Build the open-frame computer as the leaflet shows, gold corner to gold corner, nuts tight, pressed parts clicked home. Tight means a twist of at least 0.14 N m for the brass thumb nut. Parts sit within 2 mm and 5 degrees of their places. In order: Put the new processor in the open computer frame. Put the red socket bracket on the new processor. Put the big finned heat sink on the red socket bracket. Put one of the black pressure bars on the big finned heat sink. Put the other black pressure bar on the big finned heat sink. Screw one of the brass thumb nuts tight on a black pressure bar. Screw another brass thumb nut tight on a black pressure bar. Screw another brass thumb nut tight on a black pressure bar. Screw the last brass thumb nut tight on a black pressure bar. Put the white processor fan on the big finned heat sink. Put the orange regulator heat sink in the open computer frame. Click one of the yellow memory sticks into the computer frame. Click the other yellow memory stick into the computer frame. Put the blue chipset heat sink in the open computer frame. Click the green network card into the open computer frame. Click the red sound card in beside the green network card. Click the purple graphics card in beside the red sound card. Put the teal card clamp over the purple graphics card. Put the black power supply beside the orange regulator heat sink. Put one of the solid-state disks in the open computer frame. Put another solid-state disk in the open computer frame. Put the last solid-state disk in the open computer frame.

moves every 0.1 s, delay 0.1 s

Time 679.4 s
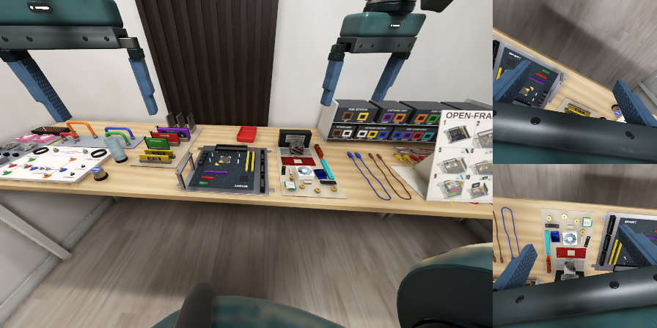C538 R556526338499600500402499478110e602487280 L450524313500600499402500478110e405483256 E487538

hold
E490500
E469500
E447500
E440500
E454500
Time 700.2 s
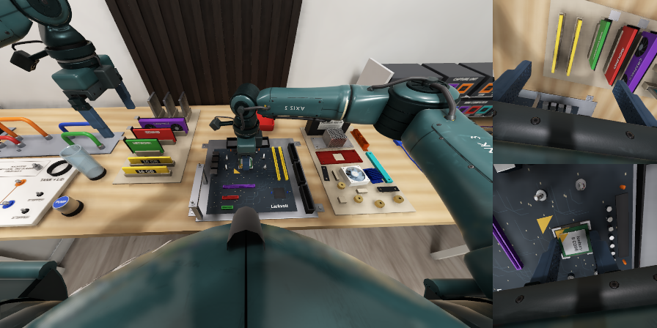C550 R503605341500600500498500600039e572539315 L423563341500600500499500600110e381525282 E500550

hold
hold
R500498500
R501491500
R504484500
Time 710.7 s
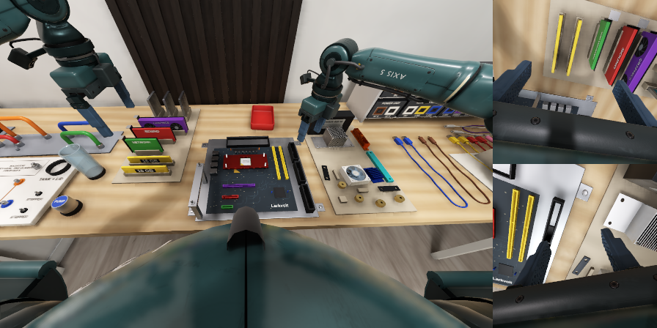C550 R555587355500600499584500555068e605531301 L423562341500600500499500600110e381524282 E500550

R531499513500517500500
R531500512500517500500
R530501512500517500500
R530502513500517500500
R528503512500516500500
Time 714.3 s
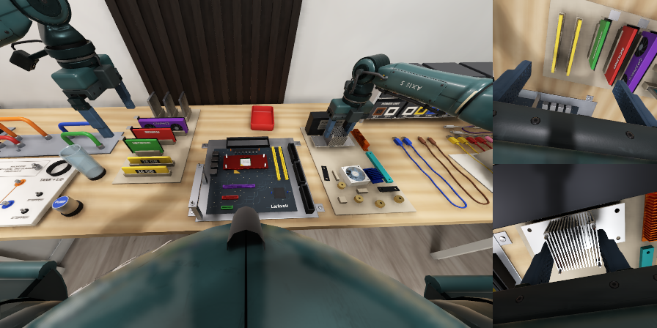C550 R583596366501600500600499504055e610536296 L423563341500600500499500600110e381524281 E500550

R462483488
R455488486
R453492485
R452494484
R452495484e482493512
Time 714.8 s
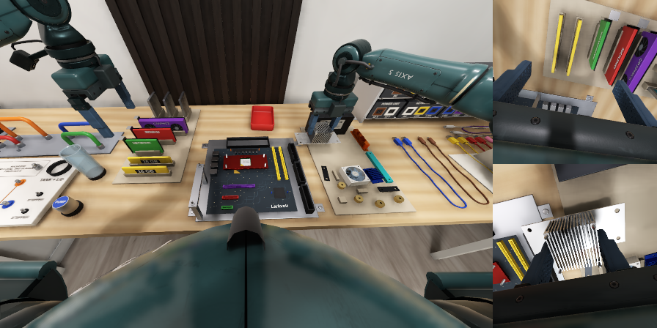C550 R562588360501600500600499503055e606532300 L423563341500600500499500600110e381524281 E500550

R452496485
R453497485
R452497485500501501500
R452497484
R452497484
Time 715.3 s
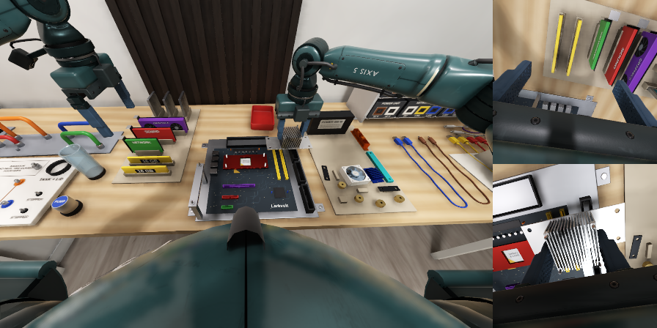C550 R535586351501600500600499503055e595530307 L423563341500600500499500600110e381524282 E500550

R452499485
R454501486
R461506488
R469510490
R479511493
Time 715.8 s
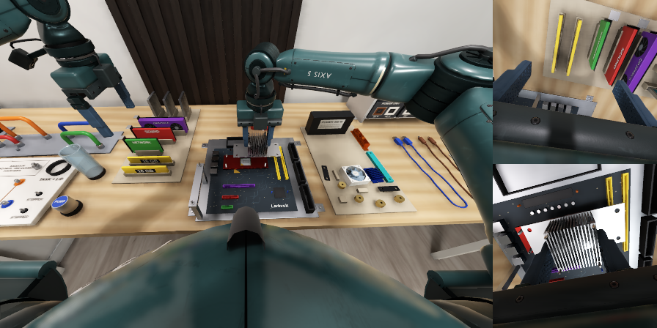C550 R510587344501600500600499502055e578530313 L423563341500600500499500600110e381524282 E500550

R487508495
R493504498
hold
hold
hold
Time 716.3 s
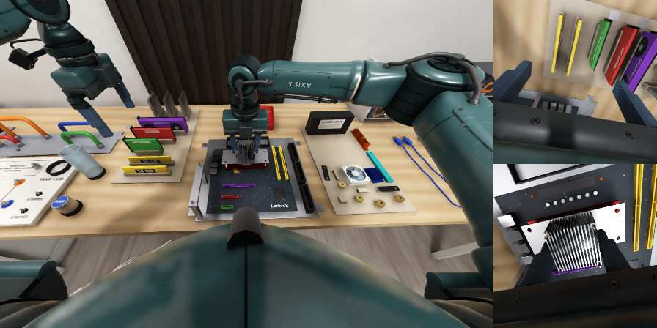C550 R503591342500600500600500502055e572532315 L423563341500600500499500600110e381524282 E500550

hold
R500501499
R500504499500500499500
R500507499
R500508499
R500508499
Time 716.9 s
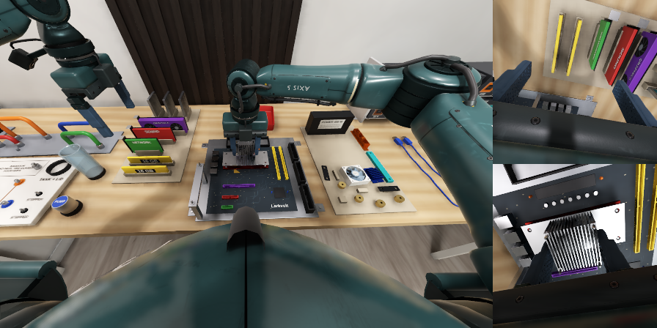C550 R503593341501600500600499502055e572532315 L423563341500600500499500600110e381524281 E500550

R500507500
R500504500
R500502500
hold
hold
R500501500500500500510
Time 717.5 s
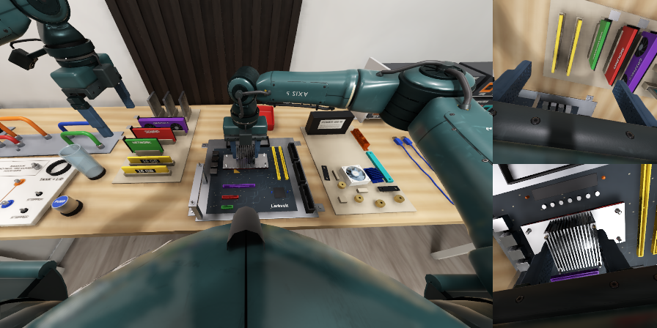C550 R503596341501600500600499502055e572534315 L423563341500600500499500600110e381524282 E500550

R500501500500500500504
R500496500
R500486500
R502475500500499500500
R505467499500497500500
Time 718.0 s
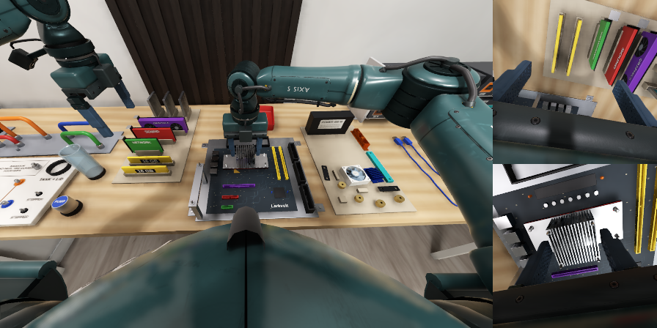C550 R503592341501600500600499503065e572533315 L423563341500600500499500600110e381524282 E500550

R512471499500493500500
R521485497499487500500
R527496496499483500500
R528500496500482500500
R528501496500482500513
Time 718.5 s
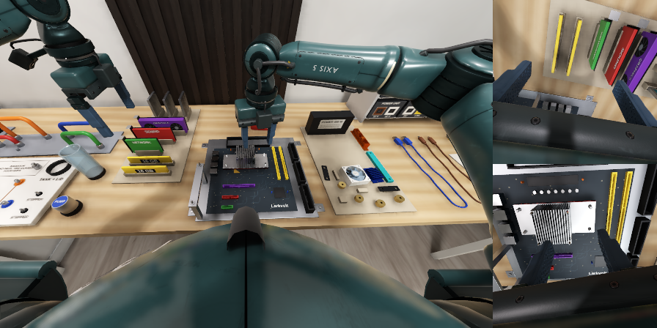C550 R513582340501600500597499524059e580528312 L423563341500600500499500600110e381524281 E500550

R528503496500482500500e526499490
R528505496500482500500
R528506496500482499500
R529508496500482499500
R528509496499482500500
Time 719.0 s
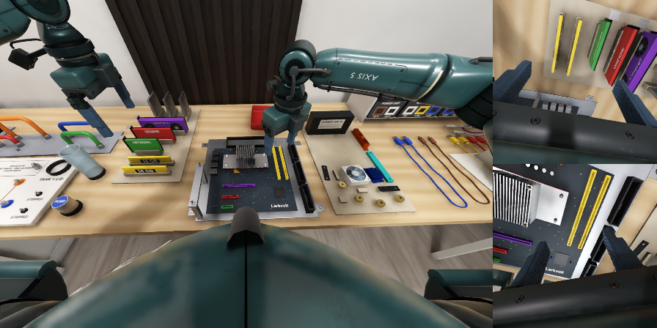C550 R528584337501600500583499556072e595529307 L423563341500600500499500600110e381524282 E500550

R528509496499482500500
R528509496500482500500
R528510496500482500500
R528511496500482500500
R528512496500482500500
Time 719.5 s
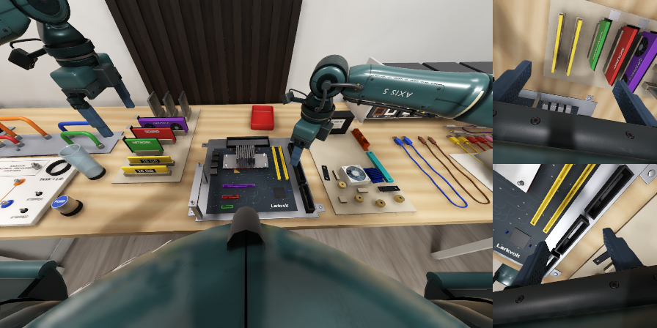C550 R544590335500600499559500581072e608532299 L423563341500600500499500600110e381524282 E500550

R528512496500482500500
R528513496500482499500
R528515496500482499500
R526514497500484500500
R521512497500486500500
